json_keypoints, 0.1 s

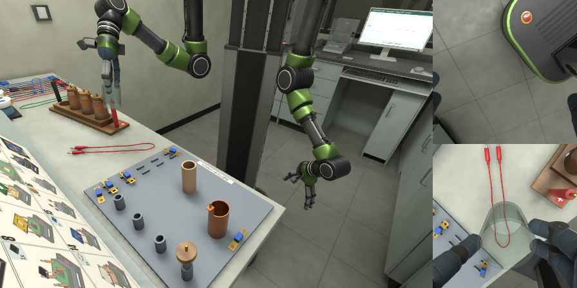R 373 -360 1073, 14 -6 -99, -85 -52 -9, 48, tips 0 -32 145, 12 32 147, -12 33 147. L 166 316 674, -11 -10 -99, -69 -71 15, 126, tips 0 75 145, 12 -74 147, -12 -74 147. Base. Camera 912 194 1337, -79 -26 -56, -35 93 6
{"right": {"points": [356.7, -352.7, 1192.0, 401.8, -342.0, 1076.2, 344.3, -377.5, 1070.4], "thumb": [0.0, -32.3, 145.0], "index": [11.5, 32.3, 146.7], "middle": [-11.5, 33.0, 146.6]}, "left": {"points": [179.7, 327.2, 792.4, 115.8, 264.0, 684.5, 217.1, 367.1, 663.0], "thumb": [0.0, 75.2, 145.4], "index": [11.5, -74.1, 146.5], "middle": [-11.5, -74.1, 146.5]}, "base": [0.0, 0.0, 0.000]}

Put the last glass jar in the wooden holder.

{"right": {"points": [338.2, -420.2, 1194.7, 377.1, -420.3, 1078.1, 330.5, -444.9, 1074.6], "thumb": [0.0, -20.0, 142.5], "index": [11.5, 21.9, 145.0], "middle": [-11.5, 22.4, 144.7]}, "left": {"points": [179.7, 327.3, 792.3, 115.8, 264.2, 684.3, 217.1, 367.3, 663.0]}}
